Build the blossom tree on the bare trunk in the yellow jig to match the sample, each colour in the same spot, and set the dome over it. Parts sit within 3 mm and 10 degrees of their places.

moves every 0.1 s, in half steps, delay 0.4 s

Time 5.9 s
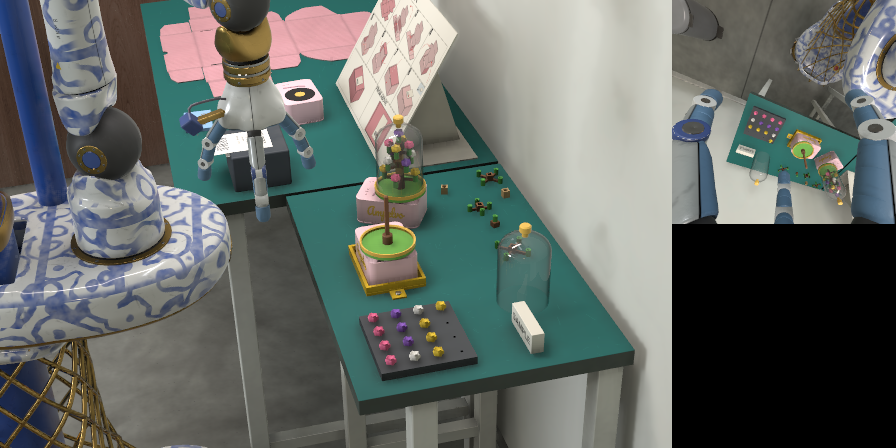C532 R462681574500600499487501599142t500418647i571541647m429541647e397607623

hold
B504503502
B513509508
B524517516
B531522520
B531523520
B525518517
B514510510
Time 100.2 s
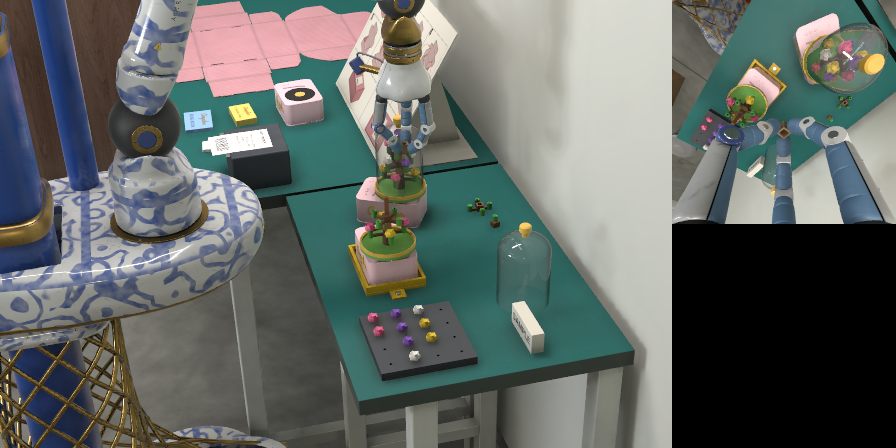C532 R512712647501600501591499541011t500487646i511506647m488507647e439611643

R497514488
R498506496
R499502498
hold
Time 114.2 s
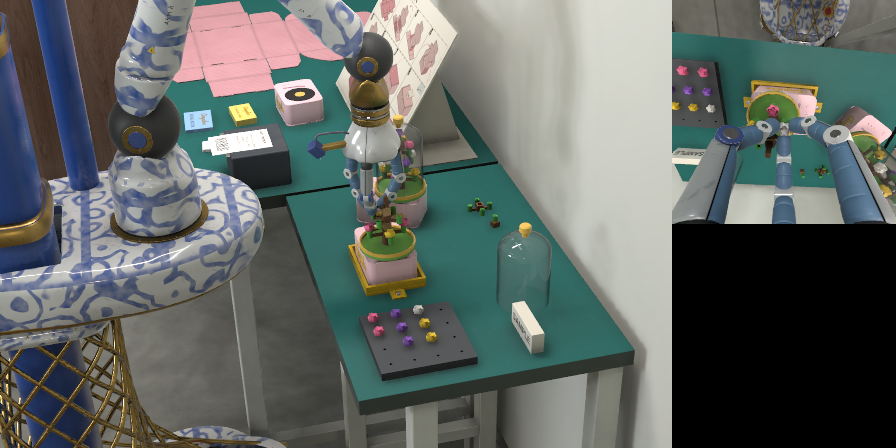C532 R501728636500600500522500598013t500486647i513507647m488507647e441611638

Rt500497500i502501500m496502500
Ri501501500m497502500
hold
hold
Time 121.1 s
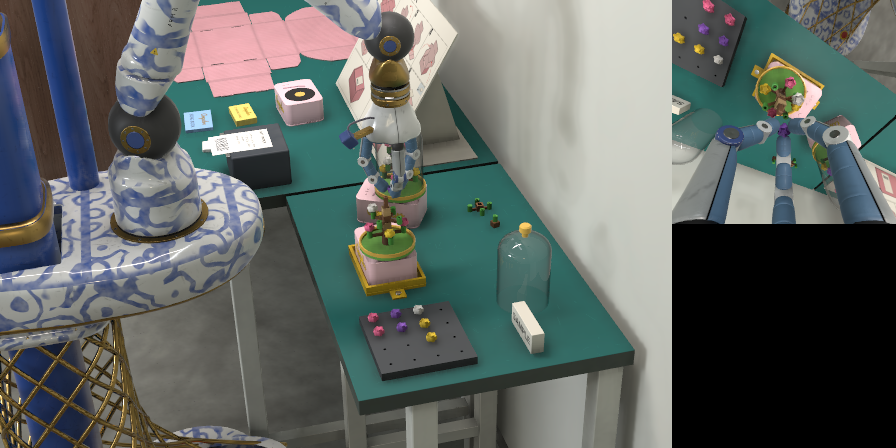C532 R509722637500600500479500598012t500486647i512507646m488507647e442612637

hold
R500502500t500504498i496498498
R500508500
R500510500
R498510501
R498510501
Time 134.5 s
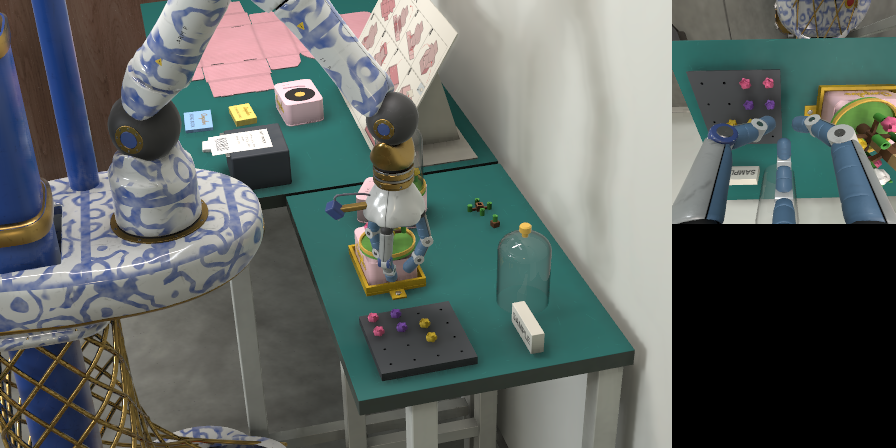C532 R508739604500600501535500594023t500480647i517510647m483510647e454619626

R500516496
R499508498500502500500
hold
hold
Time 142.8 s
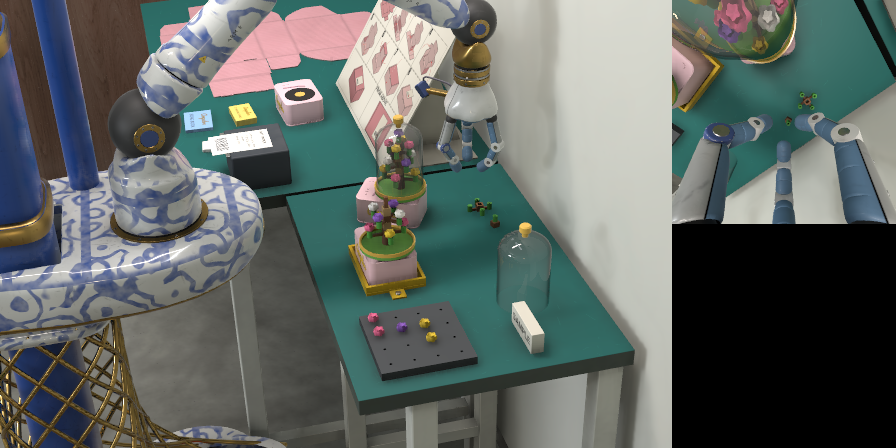C532 R545734674499600500589501546031t500476647i520511647m480512647e476637659

R503524501
hold
hold
R499500498
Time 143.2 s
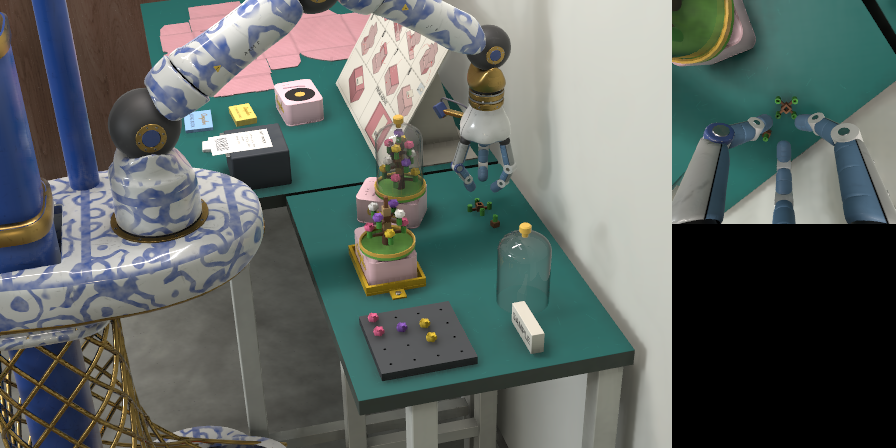C532 R550746680499600500591501541031t500476647i520511647m480512647e481646663

hold
hold
R500514500500502500500
R500528500
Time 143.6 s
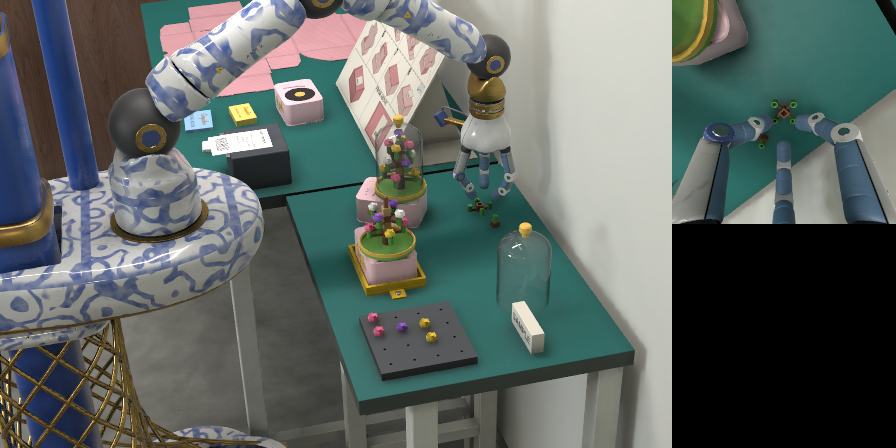C532 R551750680500600500591500541031t500476647i520511647m480512647e482647663

R500534500
R500530500
R500522500
R500514500
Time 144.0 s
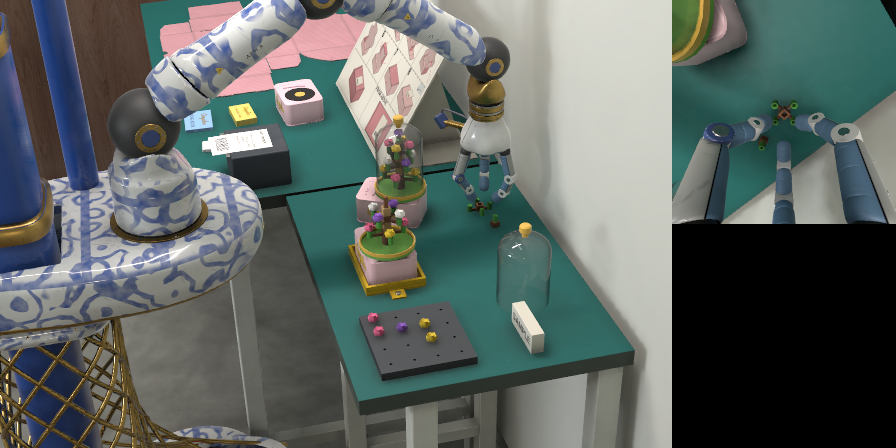C532 R551752680500600500592500540031t500476647i520511647m480512647e482648663

hold
hold
Rt500504500i497498500m503498500
Rt500506500i495497500m505497500
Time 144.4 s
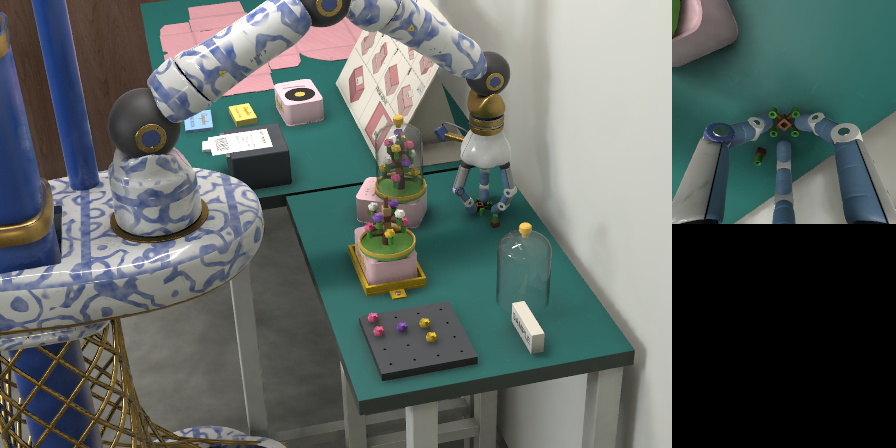C532 R551757680500600500592500540031t500476647i520511647m480512647e484651664

Rt500506500
R500500500t500506500i495497500m505497500
Rt500506500i495497500m505497500
Rt500501499i499500499m505497499
Rm506497499
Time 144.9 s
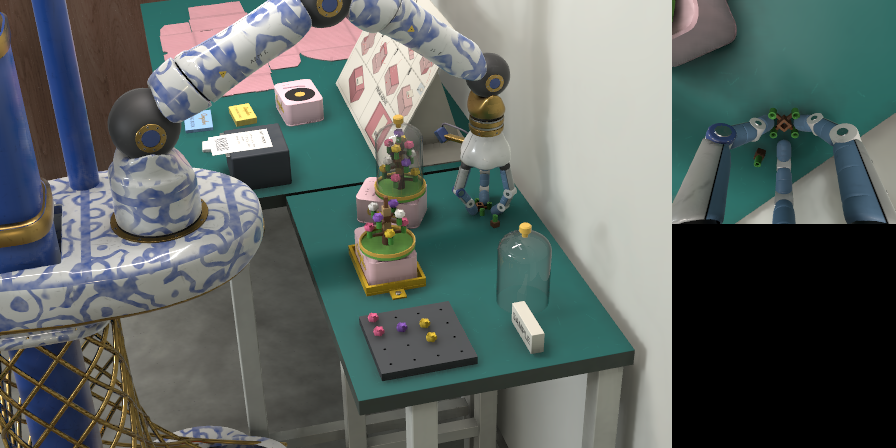C532 R551758680500600500592500540024t500481647i517510647m482510647e484651664

Rm505497500
Rm504498500
Rm504497500
Ri500499500m505497500
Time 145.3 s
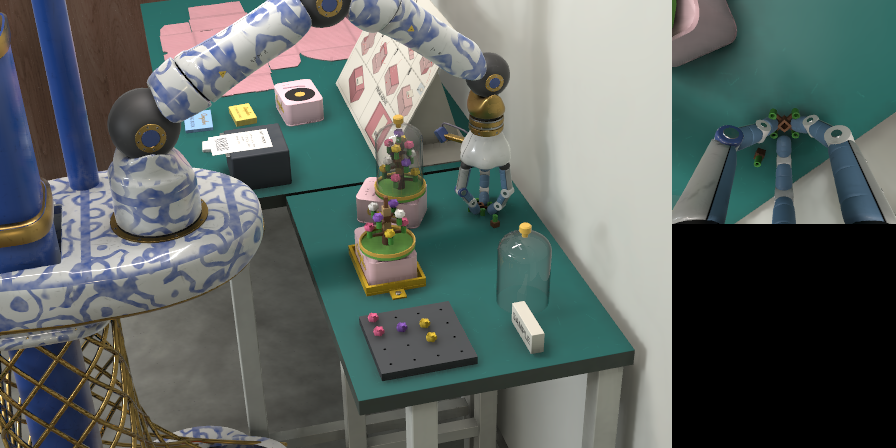C532 R551758680500600500592500540017t500484648i515509648m487507647e484651664

Ri499499499m501499499
Rt500504498i496497498m503498497
Ri495497498
Rm503499498
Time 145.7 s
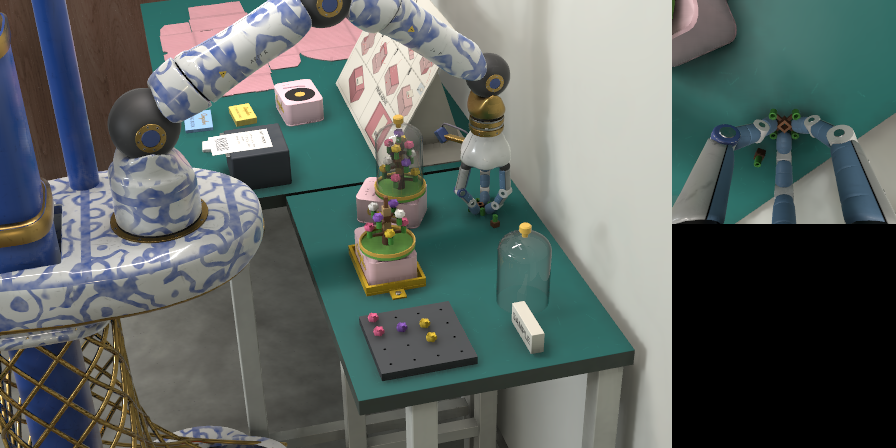C532 R551758680500600500592500540013t500483647i516510647m493504647e484651664

Rm502499499
Rt500503499
hold
hold
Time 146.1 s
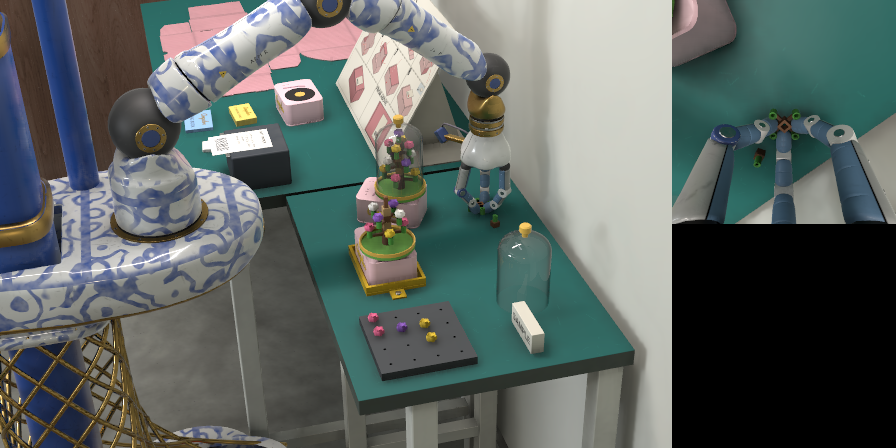C532 R551758680500600500592500540011t500484646i515509646m494503645e484651664

R499482498
R498462496
R491436491
R486420484
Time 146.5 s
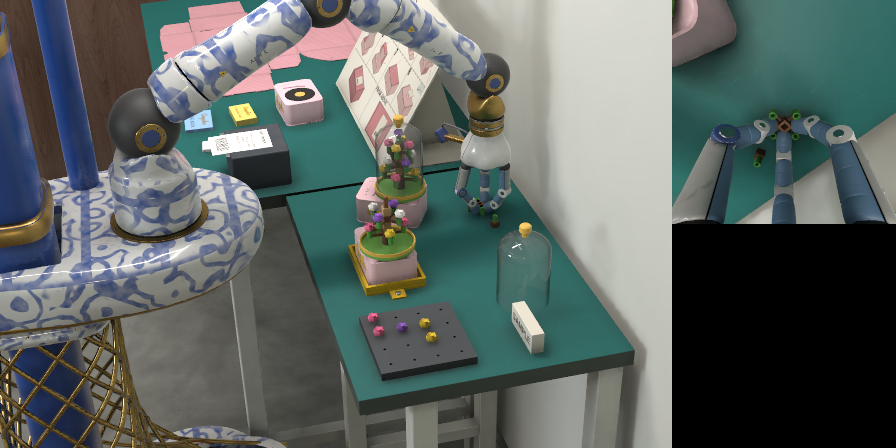C532 R551758680500600500592500540011t500484646i515509646m494503645e484651664

R484412479
R479416474501498502500i496496498m502499500
R468432464
R457450452498498501500
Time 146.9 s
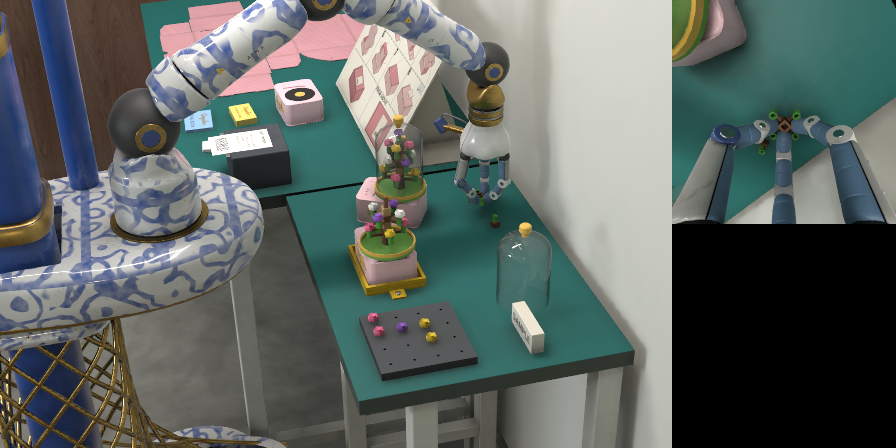C532 R550751679500600500592500540011t500484646i515509646m494503645e482647663

R446460437498498501500
R439466427
R435468422501496502500
R433470423
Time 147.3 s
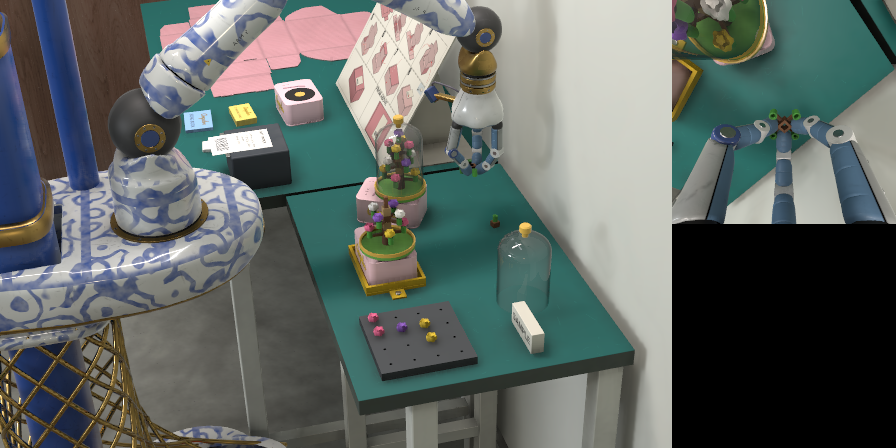C532 R545734674500600501591499541011t500484646i514509646m494503646e474635658

R433472423499496503500
R435470422
R435470422499498503500
R437472426
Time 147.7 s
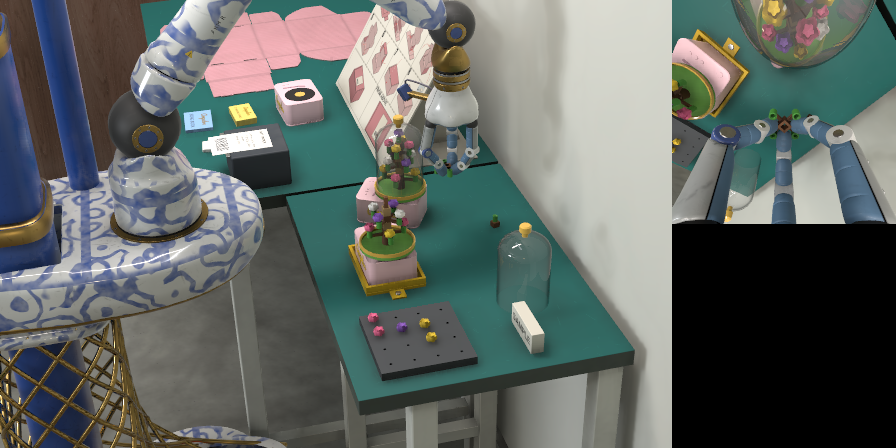C532 R533726659501600500591499542011t500484646i515509646m494503646e462623651

R445478435499498503500
R455484446
R470498463498498501500
R481508478500498500500
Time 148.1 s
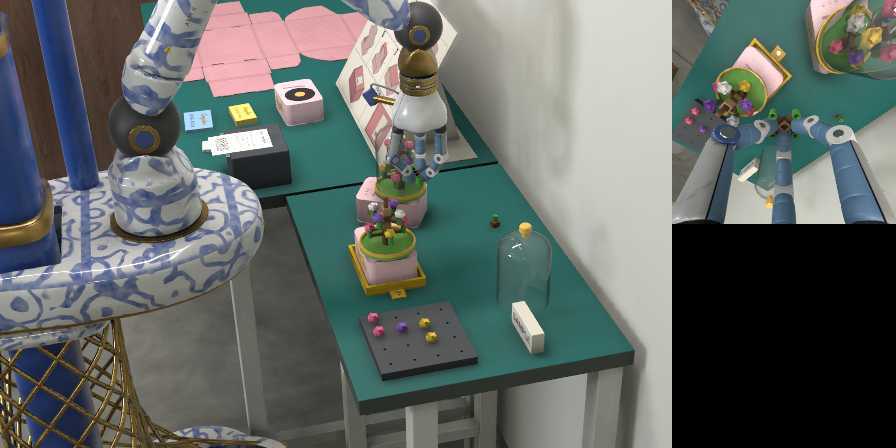C532 R519720644501600500590499544011t500484646i515509646m494503646e449614644

R493508490
R497504495
hold
hold
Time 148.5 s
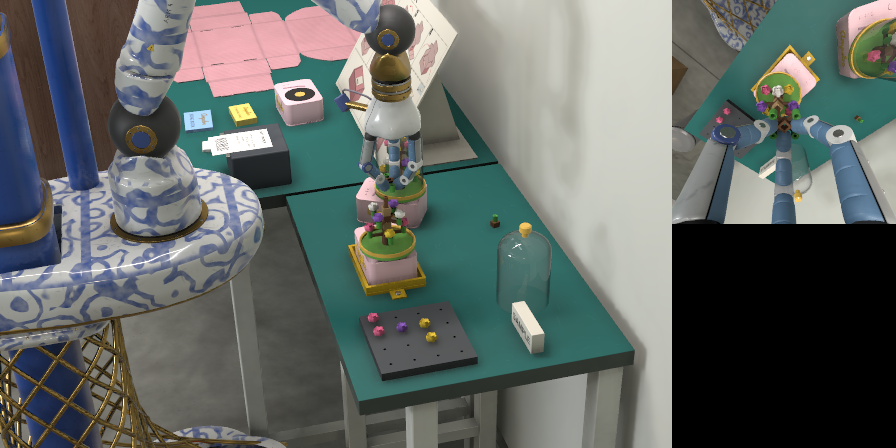C532 R509717633500600500589500545011t500484646i515509646m494503646e440611640

Rt500504499i497495498m501500499
hold
hold
R500504500
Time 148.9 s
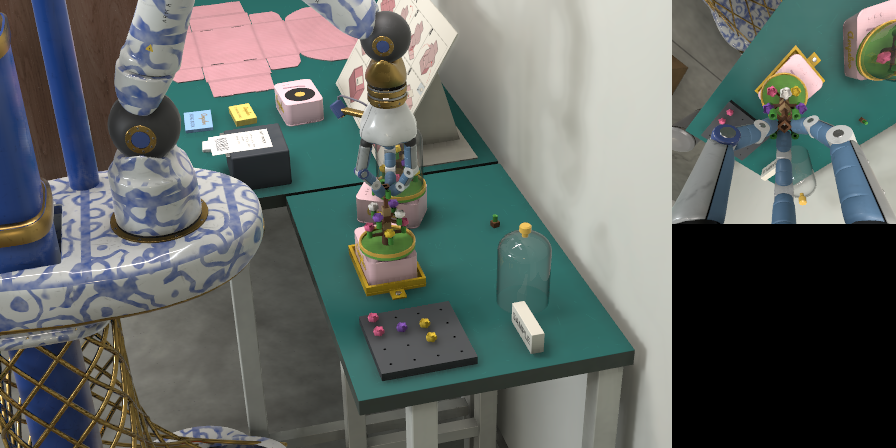C532 R507718631500600500589500546011t500484646i515509646m494503646e440611640

R500510500
R498512501500498500500
R499512503
R501510502
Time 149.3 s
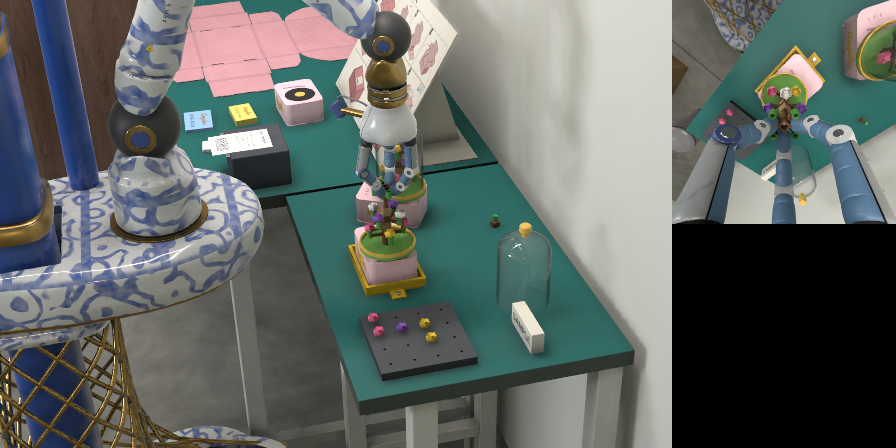C532 R508718631500600500589500546011t500484647i515509646m494503646e440611640

R500510500
R500508500
R500504500
hold
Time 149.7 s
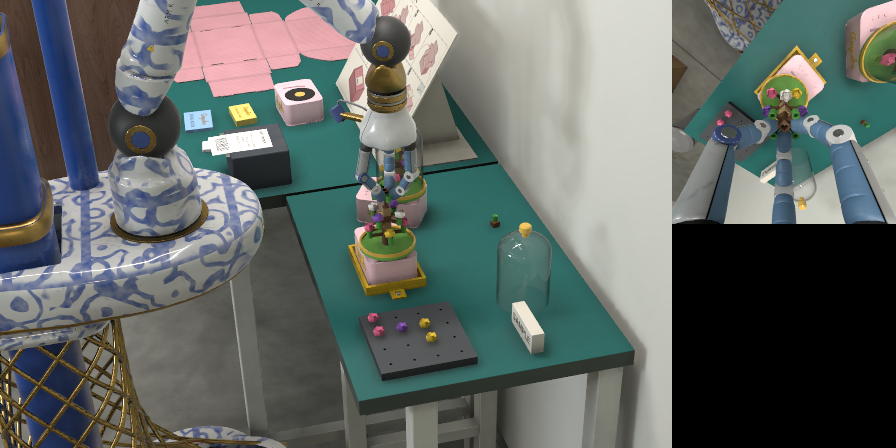C532 R507721631500600500588500547011t500484647i515509646m494503646e441611640

hold
R500506500
R500512500
R500514500
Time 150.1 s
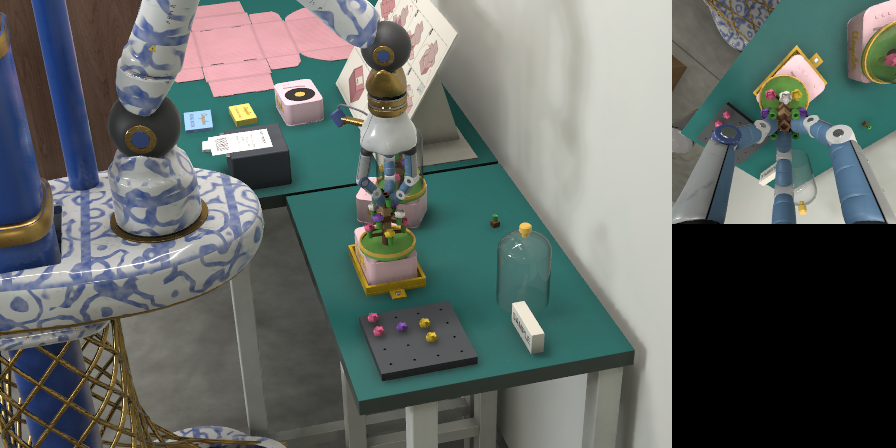C532 R507722631500600500588500547011t500484647i515509646m494503646e442612640

R500510500t500503499i497497499
R500506500t500501500i499499500m500499500
R502502499t500499500i501500500m499500500
Rt500499500i501501500m499501500
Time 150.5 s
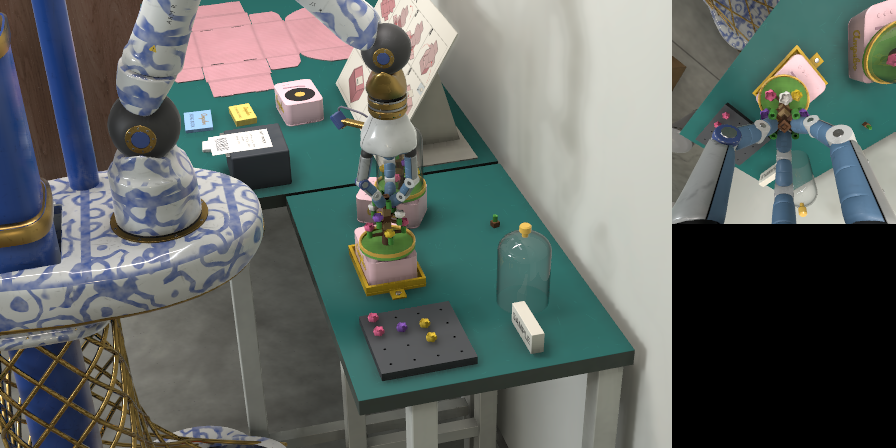C532 R508723631500600500588500547011t500484647i515509646m494503646e443612640

Rt500498500i502501500m498502500
Rt500497500i502501500m497502500
Rt500494499i505503499m493504500
Rt500493500i507504500m486508501
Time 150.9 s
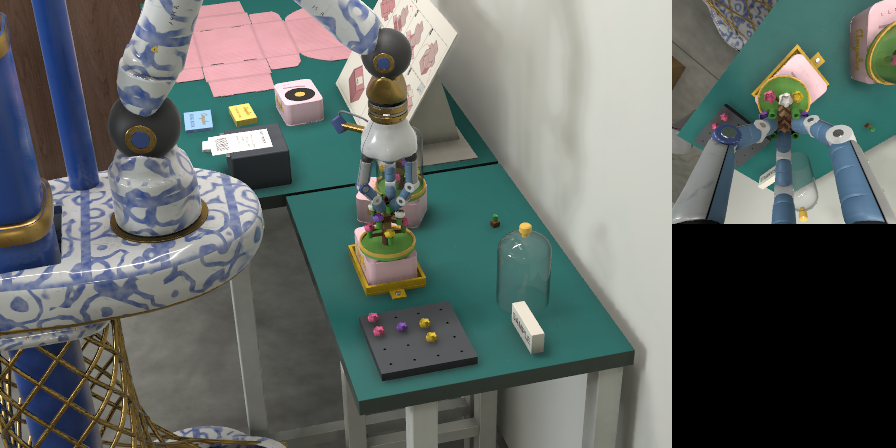C532 R508725631500600500588500547012t500483647i516509647m494503646e444612640

Rt500495500i505502500
Rt500498500i502501500
hold
hold
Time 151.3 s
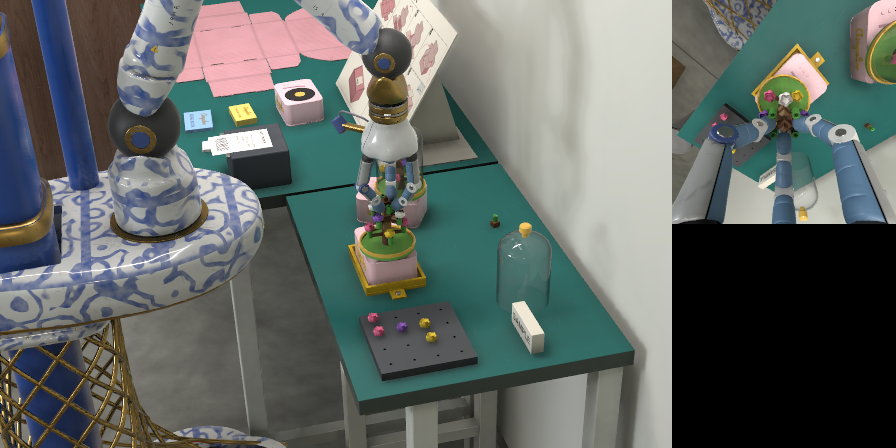C532 R508725631500600500588500547018t500479647i518511647m491505646e444612640

R502500499
hold
R501500497
R501500497
